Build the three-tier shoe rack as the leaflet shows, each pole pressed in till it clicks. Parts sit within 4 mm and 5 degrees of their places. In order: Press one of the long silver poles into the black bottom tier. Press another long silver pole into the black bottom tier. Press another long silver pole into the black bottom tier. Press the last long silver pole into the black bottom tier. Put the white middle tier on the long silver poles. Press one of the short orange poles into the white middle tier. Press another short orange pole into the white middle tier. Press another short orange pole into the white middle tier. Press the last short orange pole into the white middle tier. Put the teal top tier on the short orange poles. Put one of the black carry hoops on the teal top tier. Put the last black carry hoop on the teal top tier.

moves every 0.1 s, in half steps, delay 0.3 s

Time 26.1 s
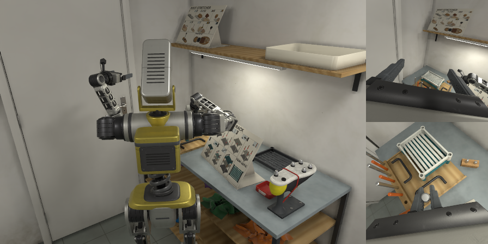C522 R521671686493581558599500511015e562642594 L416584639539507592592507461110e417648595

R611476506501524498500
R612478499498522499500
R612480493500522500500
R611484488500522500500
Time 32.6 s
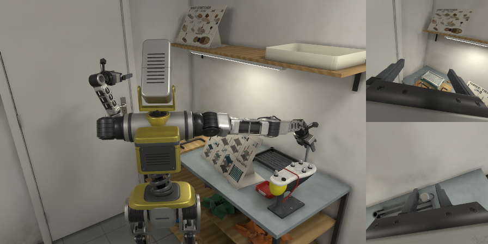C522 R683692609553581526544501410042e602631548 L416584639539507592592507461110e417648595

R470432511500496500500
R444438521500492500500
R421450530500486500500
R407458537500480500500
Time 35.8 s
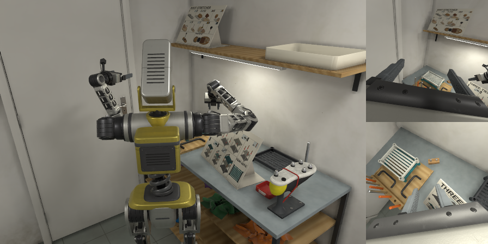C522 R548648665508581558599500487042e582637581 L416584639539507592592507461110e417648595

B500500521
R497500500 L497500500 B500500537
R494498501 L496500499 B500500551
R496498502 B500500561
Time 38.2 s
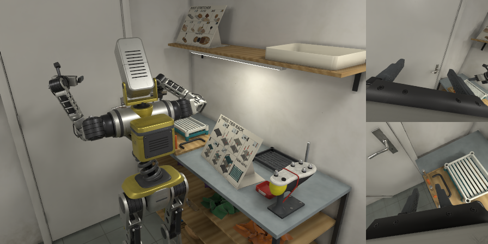C522 R451648712479581555594500535042e522637652 L346584627491507599599507509110e371648586

B515500500
hold
hold
hold
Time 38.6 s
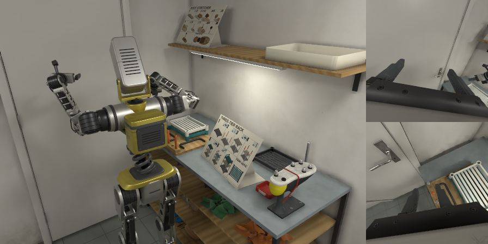C522 R442649727479581555594500535042e512637669 L337584642491507599599507509110e360648603

hold
hold
hold
R500504500
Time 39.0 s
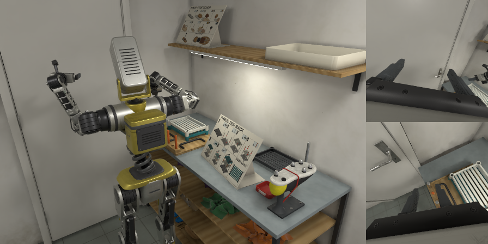C522 R443648726479581555594500535042e512637669 L338584641491507599599507509110e360648603

R497524503
R498548506
R497576510
R494596513
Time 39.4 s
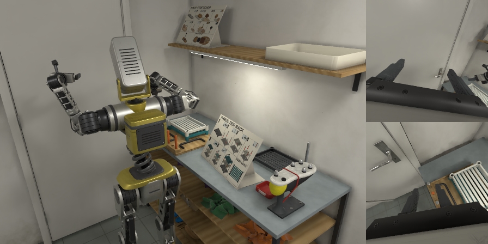C522 R442649726479581555594500535042e512637669 L338584641491507599599507509110e360648603

R492606516
R490604518
R493586518
R493562515500498500500
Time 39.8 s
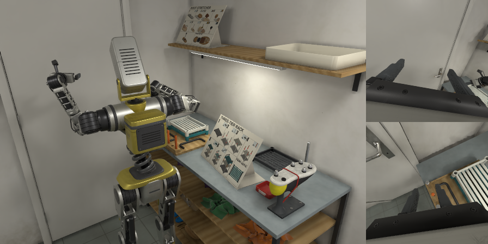C522 R441669729479581555594500535042e513645666 L338584641491507599599507509110e360648603

R495534509
R499512504
hold
R500500500
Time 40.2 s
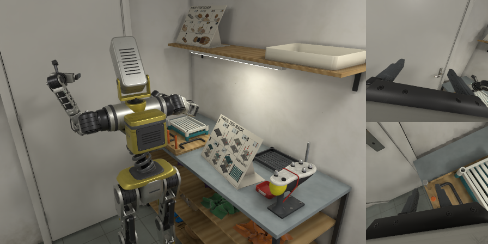C522 R440683733479581555593500536042e512650664 L338584641491507599599507509110e360648603

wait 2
R497516510
R492534522
R487546531
R486548533
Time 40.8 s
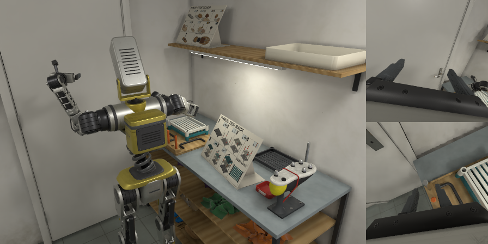C522 R440685734479581555593500536042e511650664 L338584641491507599599507509110e360648603

R489544530
R491536524
R494520513
R499506504
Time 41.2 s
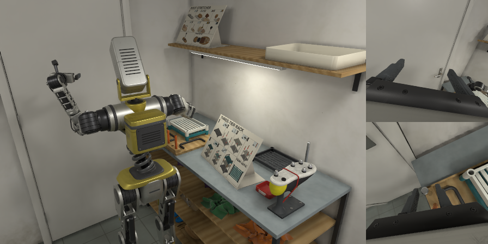C522 R437693739479581555593500536042e506653665 L338584641491507599599507509110e360648603

hold
R500500500500500500460
R500500500500502500460
R500500500500500500478
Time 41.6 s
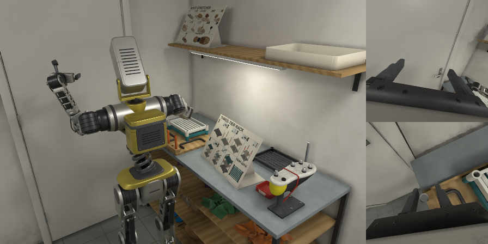C522 R436697742479581555593500536042e503654665 L338584641491507599599507509110e360648603

R500500500500500500500
hold
hold
R500480500e505486507
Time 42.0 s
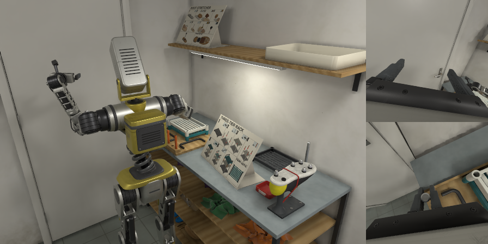C522 R436697742479581555593500536015e503654665 L338584641491507599599507509110e360648603

R500458500
R500440500
R500430500
R502414501
R500406500
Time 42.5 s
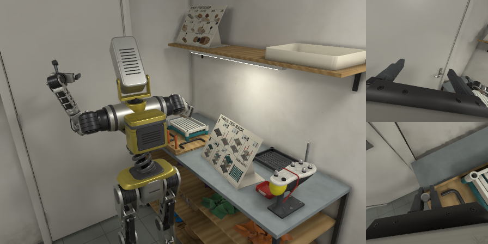C522 R436692742479581555593500536015e504651666 L338584641491507599599507509110e360648603

R500406500
R500410500
R500430500
R500452500
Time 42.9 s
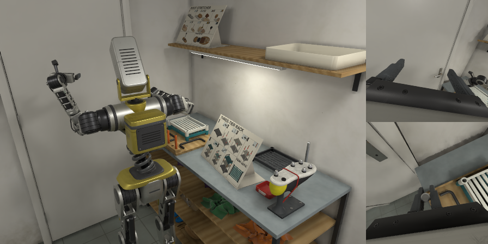C522 R436676742479581555593500536015e504646668 L338584641491507599599507509110e360648603

R499476502
hold
hold
hold
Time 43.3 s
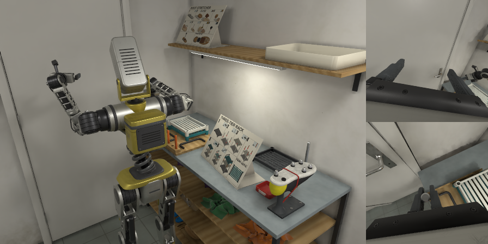C522 R437661742479581555593500535015e502640671 L338584641491507599599507509110e360648603

hold
B499500499
B499500493
R501500498 B500500481
R503500500 L502500501 B500500466
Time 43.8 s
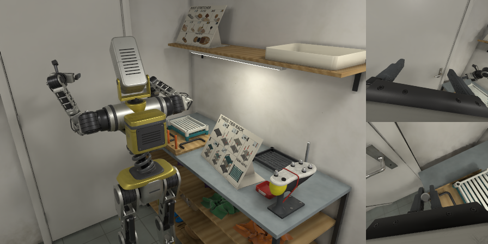C522 R436659742479581555594500535015e502640671 L338584641491507599599507509110e360648603

B500500453
R504500501 L503500503 B500500442
B500500434
R503500500 L502500501 B500500428
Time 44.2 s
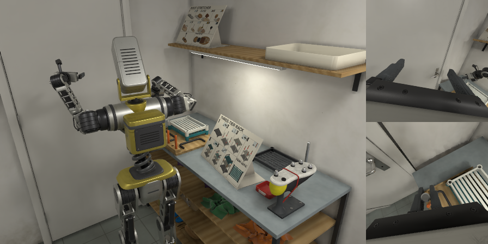C522 R453660742484581557596500527015e512640665 L346584651500507600600507500110e365648611

B500500425
B500500425
B500500428
B500500433
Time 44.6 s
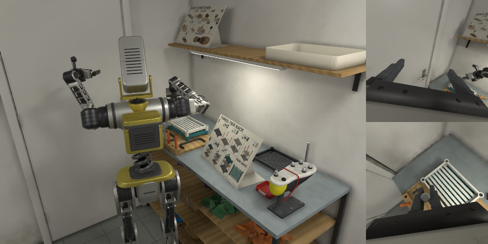C522 R491659737496581559600500506015e533640650 L367584671521507598598507479110e377648627

B500500441
B500500452
R497500500 L498500499 B500500465
B500500478
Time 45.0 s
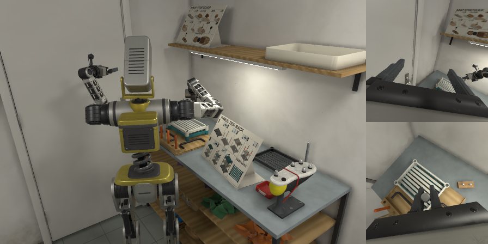C522 R522659726507581558599500488015e545640635 L388584684538507592592507462110e388648638

R496500502 L496500499
hold
hold
hold
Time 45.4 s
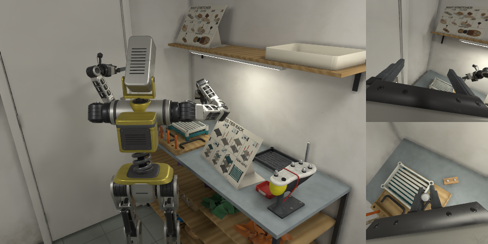C522 R537660719512581557598500479015e553640624 L400584688546507588588507453110e397648644

hold
R521498494
R544498487500502500500
R575498479500508500500
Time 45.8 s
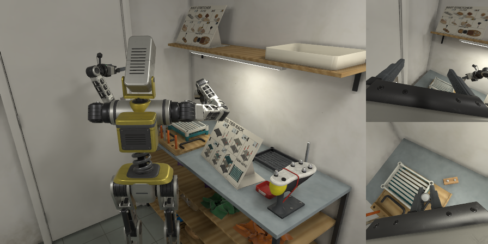C522 R536660719512581557598500479015e553640624 L399584688546507588588507453110e397648644

R594498474500514500500
R605496470500518500500
R608500467500522500500
R609500463500522500500
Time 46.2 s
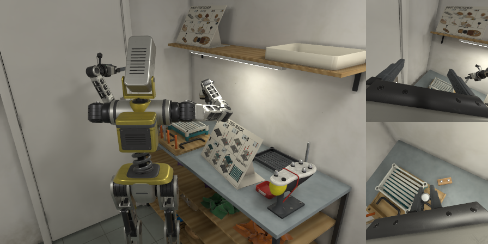C522 R548659716515581557597500475015e557640620 L399584688546507588588507453110e397648644

R607502461500522500500
R607506458500524500500
R605508457500524500500e527486460
R603512453500524500500
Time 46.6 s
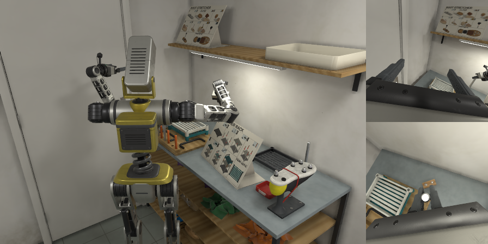C522 R574659707524581554591500459015e566638610 L399584688546507588588507453110e397648644

R602514452500522500500
R599518449500522500500
R597520445501522498500
R594522443501524498500
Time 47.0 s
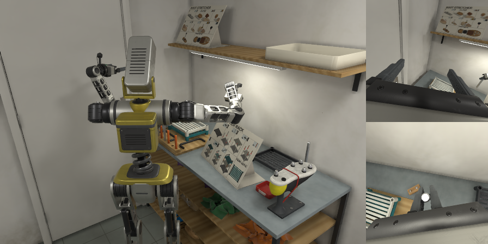C522 R596662697533581549583500444015e571635601 L399584688546507588588507453110e397648644

R594526440500524500500
R591530440500522500500
R589532436500522500500
R586534433500524500500
